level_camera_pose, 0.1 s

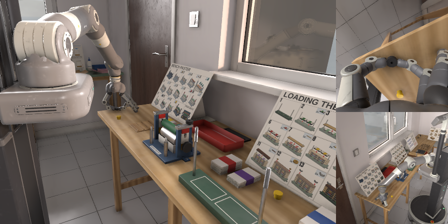R -300 458 1375, 1 100 0, 100 -1 1, 22, tips 0 -24 157, 30 118 163, 0 21 158, -30 117 163. Base. Camera 463, 0 32 95, 100 -2 0
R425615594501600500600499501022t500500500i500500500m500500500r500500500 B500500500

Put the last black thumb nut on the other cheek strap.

R424615594499600500600501502007t500509497i500492506m500485494r500492506
